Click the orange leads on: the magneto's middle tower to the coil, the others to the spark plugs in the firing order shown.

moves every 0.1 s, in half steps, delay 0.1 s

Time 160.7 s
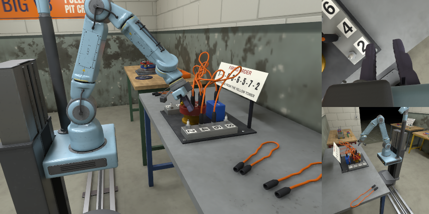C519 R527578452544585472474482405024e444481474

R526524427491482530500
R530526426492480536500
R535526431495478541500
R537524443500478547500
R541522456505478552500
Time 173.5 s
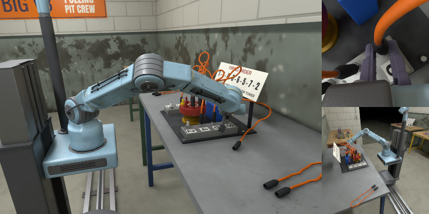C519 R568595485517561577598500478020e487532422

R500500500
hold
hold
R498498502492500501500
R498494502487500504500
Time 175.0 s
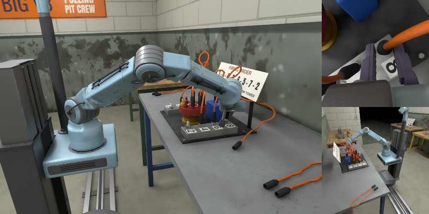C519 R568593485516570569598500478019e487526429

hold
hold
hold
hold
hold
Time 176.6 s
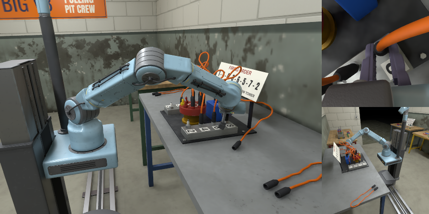C519 R568595485516570569598500478017e488528428

R502492500498500500500
hold
hold
hold
R500506498498500498500
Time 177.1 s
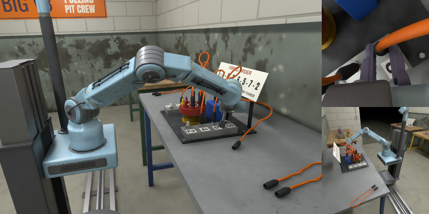C519 R568594485515571569598500478017e488527429

R500516498496500499500
R500536500496500501500
R502556498
R502560498
R502556498
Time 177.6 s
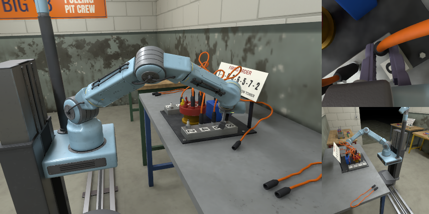C519 R568596485517571569598498478019e488528428

R502526500
R502500500
R502492500
R502488500
hold
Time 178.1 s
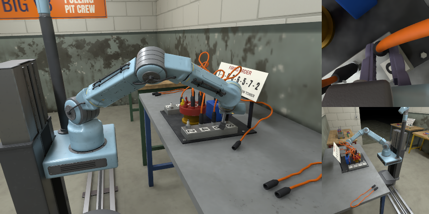C519 R568595485515573567598500478017e488527430

hold
hold
hold
R500504500
R500508500500500500510
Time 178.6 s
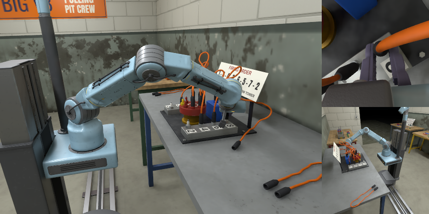C519 R568595485515573567598500478017e488526430

R500506500500500500507
hold
hold
hold
R500492500502500500500
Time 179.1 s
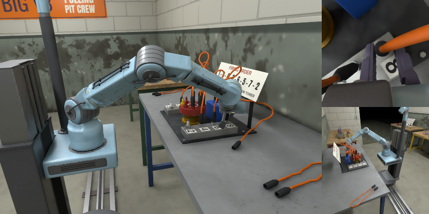C519 R568596485515573567598500478025e488527430

R498484502504500499500
R498476502
R498474502502500500500
R500478502
R502484502
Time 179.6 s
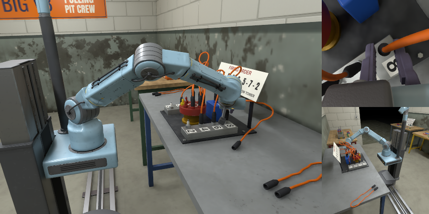C519 R568590485515571569598500478025e486524430

R502490502
R502496500
hold
R502502500
R502502500502502500476
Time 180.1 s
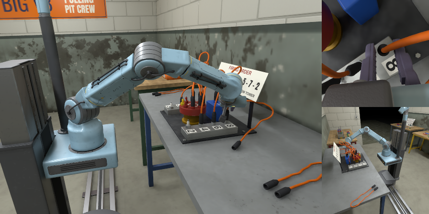C519 R568589485515571569598500478025e486524430

hold
R500500500500500500500
hold
hold
hold
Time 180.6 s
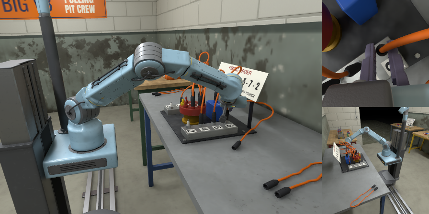C519 R569589485516571569597500478016e486524430

hold
hold
R500506500
R500512500
R500518502
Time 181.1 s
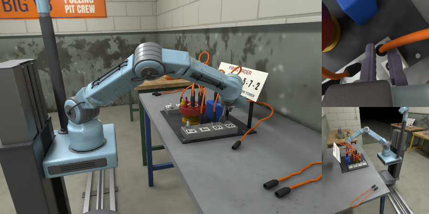C519 R569589485516570569597500478015e487524430

R500524502
R500528502
R501534504
hold
hold
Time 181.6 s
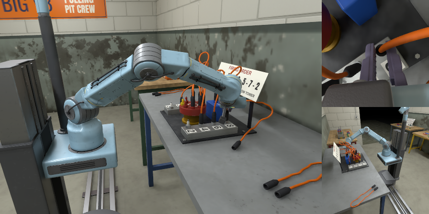C519 R568589485517570570597498478014e486525429

R500522502
R500510502
R500502500
R500498500
R500496500
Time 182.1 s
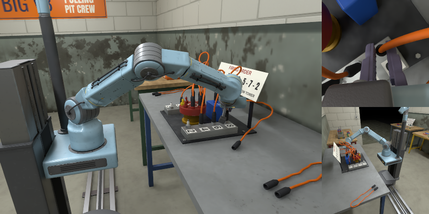C519 R568589485516571569597500478015e486525430

hold
hold
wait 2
R500494498
hold
R500494498
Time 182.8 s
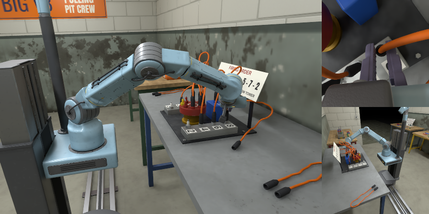C519 R569589485516571569597500478014e486524430

hold
hold
R498498498500500498511
hold
hold
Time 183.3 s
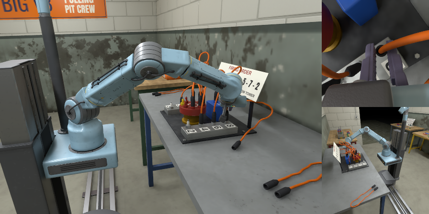C519 R568588485517571569597499478024e486524430

R500504500
hold
R498502500
R494500499
R491484483497504505500
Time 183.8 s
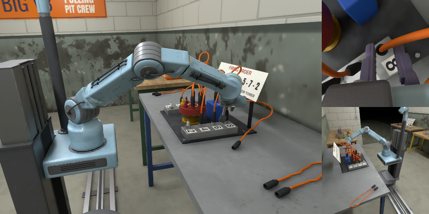C519 R567588485516571569597500477024e486523429

R488466464493508507500
R467466447488516512500
R438476436483526519500
R426492436477532522500
R428506437474534525503
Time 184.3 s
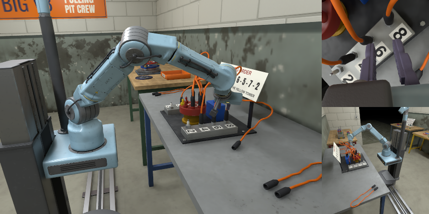C519 R556582471517581555591509459024e473508431

R453512437474534527500
R475510435475536529500
R493508436473538529500
R505506434471538529500
R516508438472536527500
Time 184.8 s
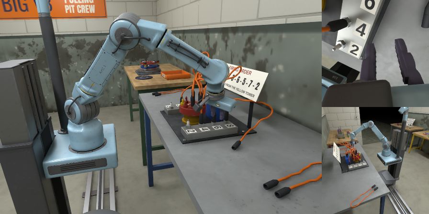C519 R550584451507596526564516425027e471501441

R521510444472536527500
R529512454473538529500
R537516465473538529500
R551524487474534527500
R559528510476532524500
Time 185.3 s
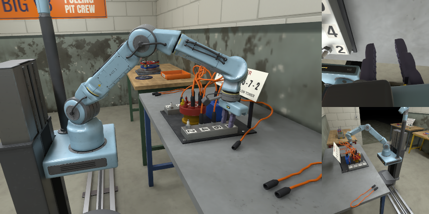C519 R558588442488599505534509407027e486513450

R559530524479526522500
R551528528483520517500
R532518519490514510500
R514508508
hold
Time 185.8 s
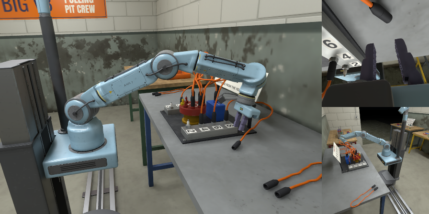C519 R568593447475597495518500402027e501532459

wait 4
R500502502
hold
R500502500
hold
hold
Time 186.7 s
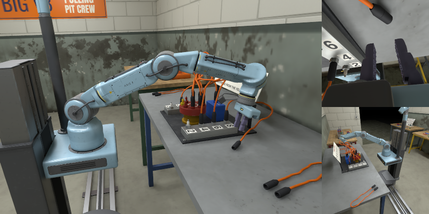C519 R568594447475597495518500402027e501532459

R498506500498490502500
R498514498497480505500
R498522498495472509500
R495526495494466511500
R495528495494462511500
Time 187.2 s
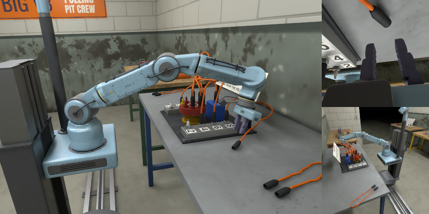C519 R568598446471595487537498407027e502534461

R495530497494462511500
R496530499494464511500
R497528496496466511500
R498528498497474509500
R500532500497484505500
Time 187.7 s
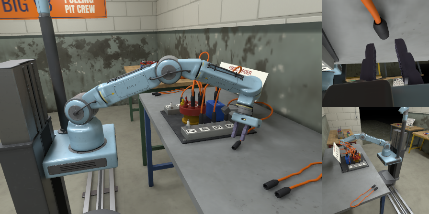C519 R567607446468591472566500425027e504538464

R500530502498492502500
R502528500
R504518497
R505506495500500500473
hold
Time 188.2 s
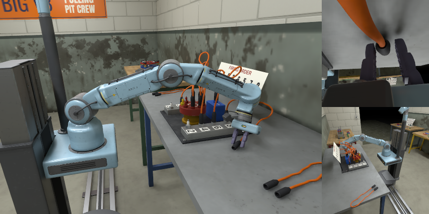C519 R567612445468590471568500427025e505541465

hold
hold
hold
hold
hold
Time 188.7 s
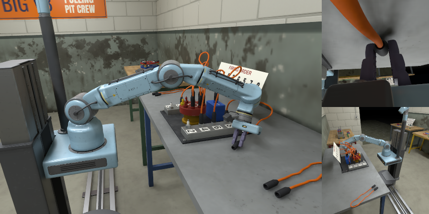C519 R567612445468590471568500427017e505541464

hold
R500474502507502491500
R501450504513504480500
R487438506519506470500
R474444513525506467500
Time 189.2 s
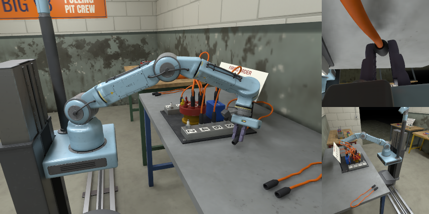C519 R567604446480596480566498425017e499528460

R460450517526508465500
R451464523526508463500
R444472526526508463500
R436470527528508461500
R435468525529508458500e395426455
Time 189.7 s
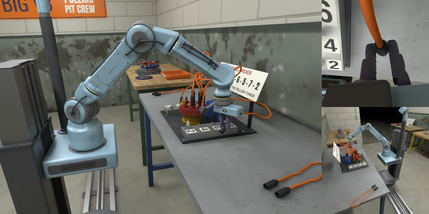C519 R553593452515599505558495419017e474501450

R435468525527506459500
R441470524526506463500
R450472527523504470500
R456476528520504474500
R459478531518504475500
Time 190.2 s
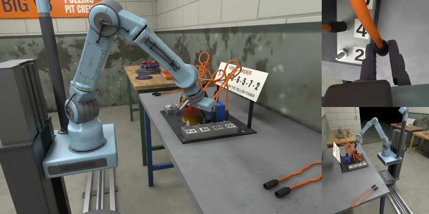C519 R537584459547585524551496414017e450489440

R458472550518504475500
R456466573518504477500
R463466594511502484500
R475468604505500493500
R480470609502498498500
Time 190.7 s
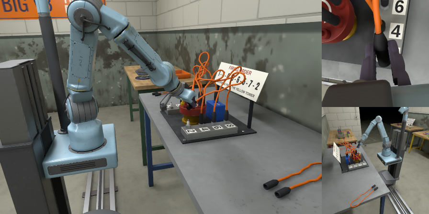C519 R527575480561573531548498412017e439484441

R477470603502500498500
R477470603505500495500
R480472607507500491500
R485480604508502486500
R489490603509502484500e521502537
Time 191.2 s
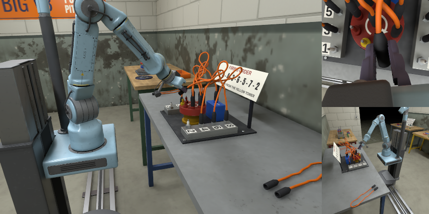C519 R522568509566567534547498412017e436479460

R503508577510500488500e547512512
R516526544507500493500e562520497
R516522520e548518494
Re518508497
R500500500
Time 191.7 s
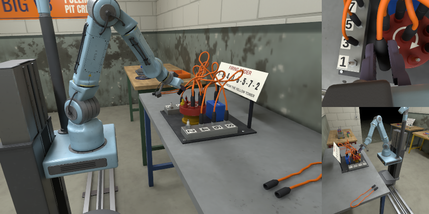C519 R523571521571561536546500411017e447482462

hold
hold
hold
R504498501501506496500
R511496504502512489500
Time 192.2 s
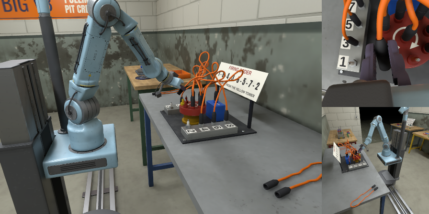C519 R524571521573559534543499410017e447482462

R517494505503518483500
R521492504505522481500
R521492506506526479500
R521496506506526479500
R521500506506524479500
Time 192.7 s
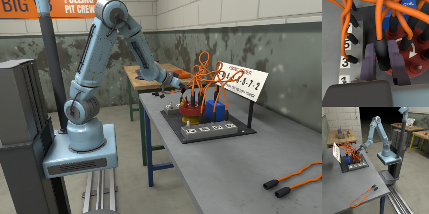C519 R530570523589542519521498402017e455485468

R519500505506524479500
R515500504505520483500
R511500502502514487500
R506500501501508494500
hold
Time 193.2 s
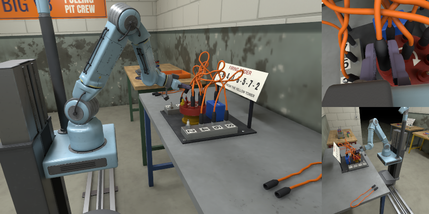C519 R533570523595531507508500400017e463489474

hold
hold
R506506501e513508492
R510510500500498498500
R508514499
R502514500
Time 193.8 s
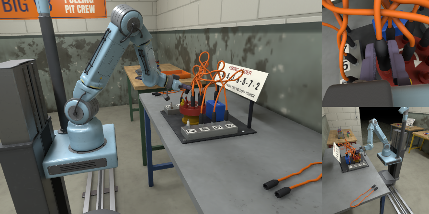C519 R534571523595530507508500400017e466492473

R502516500500500502500
R500516500
R494510499
R487504498
R486500498
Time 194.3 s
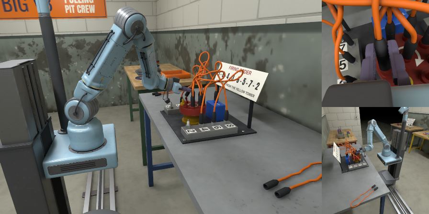C519 R533574523595530508508500400017e468493474

R484502499
R482502499
R482500499
R480500499
R480500499
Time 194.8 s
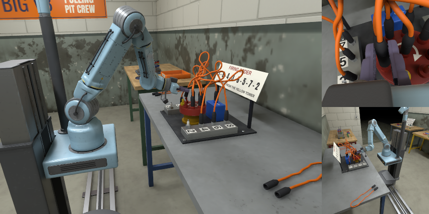C519 R530574523595530508508500400017e466491474

hold
R494498501
hold
hold
R494496503500500498500
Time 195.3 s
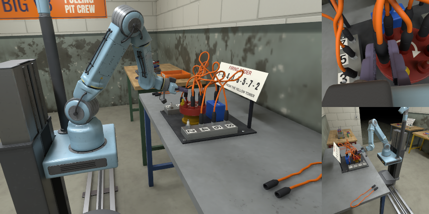C519 R529574523595530508508500400017e466491474

R496494503501502496500
R498496502501508494500
R498500502499510494500
R498504502499498496500
R498508500500484500500
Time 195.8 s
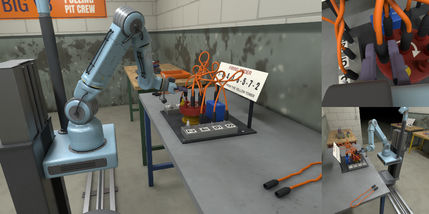C519 R529574523596526505505500400017e467492477

R498508500500482500500e509506472
R498510500500488500500
R498510500500502502500
R498510500500512502500
R498514502
